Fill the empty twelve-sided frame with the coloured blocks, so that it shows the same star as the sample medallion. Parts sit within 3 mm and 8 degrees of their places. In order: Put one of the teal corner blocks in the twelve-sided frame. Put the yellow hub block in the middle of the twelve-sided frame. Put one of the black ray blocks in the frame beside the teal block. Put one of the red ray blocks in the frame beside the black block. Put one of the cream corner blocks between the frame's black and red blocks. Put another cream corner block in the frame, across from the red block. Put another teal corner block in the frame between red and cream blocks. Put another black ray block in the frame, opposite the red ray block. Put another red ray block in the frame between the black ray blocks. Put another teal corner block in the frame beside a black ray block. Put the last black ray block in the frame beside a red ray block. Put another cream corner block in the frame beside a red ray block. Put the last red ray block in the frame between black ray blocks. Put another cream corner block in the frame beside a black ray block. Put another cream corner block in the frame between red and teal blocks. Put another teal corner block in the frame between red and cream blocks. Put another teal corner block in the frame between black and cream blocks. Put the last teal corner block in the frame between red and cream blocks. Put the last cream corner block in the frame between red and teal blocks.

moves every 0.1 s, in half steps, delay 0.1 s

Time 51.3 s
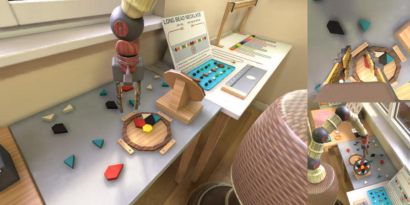C540 R477594357496600507599503514040e540441331

R401498510507522509500
R401498510508522507500
R401498510508522507500
R401498510508522507500
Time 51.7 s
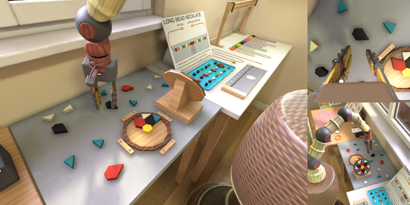C540 R455595359494599513600507497040e530450329

R406498509508520507500
R411498507506518506500
R421498508506516506500
R432498508507516505500
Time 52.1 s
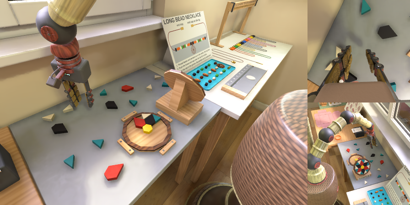C540 R434596361493598519598511483040e521463328

R452496504505512504500
R470496502505508504500
R487494500
R498496499
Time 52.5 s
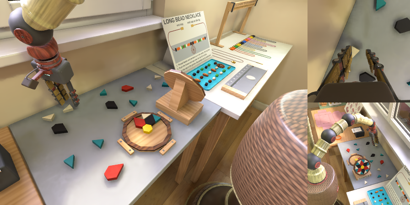C540 R422596362493597523596513474040e515472326

hold
hold
hold
R501506504
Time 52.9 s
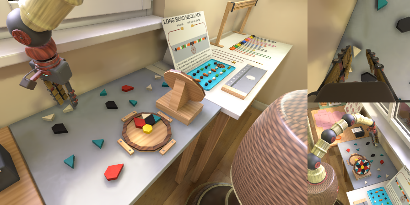C540 R422596362493597524595514474040e515473326

R497518508
R497530509
R499530510
R501522509
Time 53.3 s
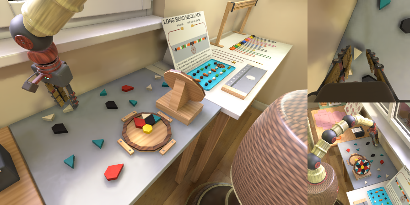C540 R420600364493597524595514474040e513477327

R501512504
hold
hold
hold
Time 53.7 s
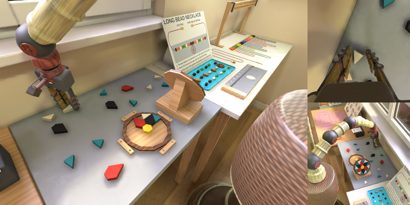C540 R420604365493597524595514474040e512480328

hold
R504498499500500500484
hold
R503496499
hold
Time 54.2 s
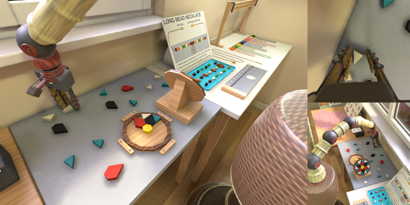C540 R420604365493597524595514474040e513480328

hold
hold
hold
hold
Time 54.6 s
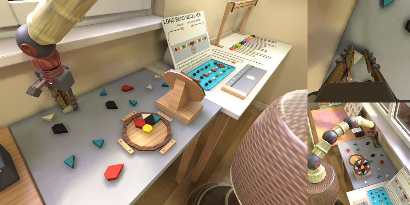C540 R420604365493597524595514474026e512480328

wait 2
R503490497499500502497
R506486496
R516488491500500500500
R527492484
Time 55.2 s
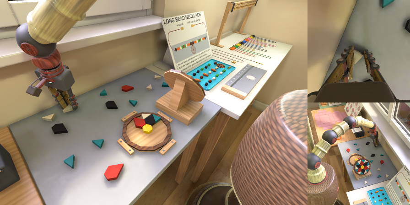C540 R420603365492597524595514474026e513479328

R540494476
R548494472
R542496477
R527496484
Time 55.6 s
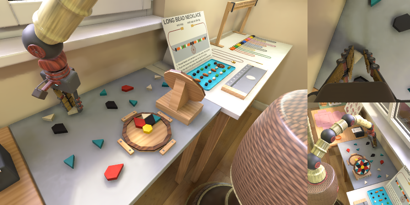C540 R428603360492597524595514474026e516472326

R513502494
R504506499
hold
hold
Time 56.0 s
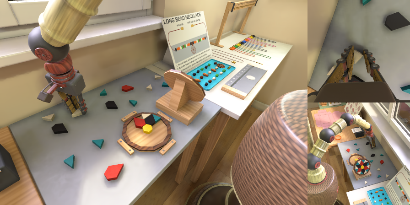C540 R431604359492597524595514474026e517470325

hold
hold
hold
R503496499500500500512
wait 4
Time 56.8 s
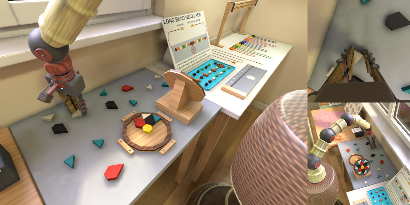C540 R431604359493597524595514474026e517470325

hold
hold
hold
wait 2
R501496498492500497500
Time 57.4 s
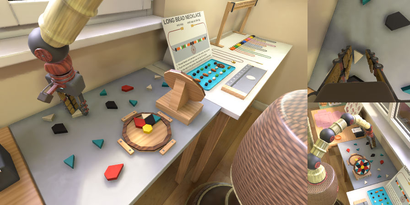C540 R431604359493597524595514474038e517470325

R501494496484500497500
R499494496477500494500
R498494495473500493500
R498496495475500493500
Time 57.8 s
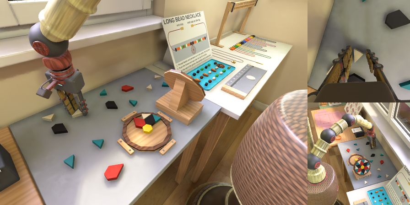C540 R431604358496599514596508472038e516472328

R499496496480500495500
hold
hold
Re485510505
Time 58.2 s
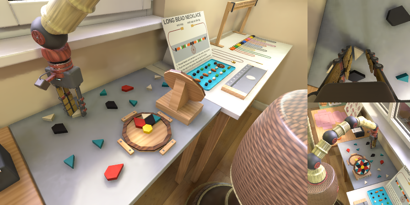C540 R430604357500600500596501472038e515476333

hold
R502496501
R502496501500500500485
R503494499
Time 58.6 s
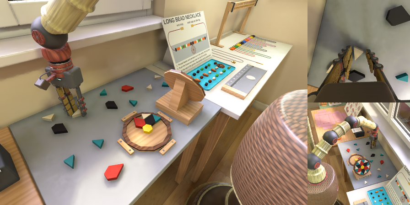C540 R430604357500600500596500472038e515475333

hold
hold
hold
hold
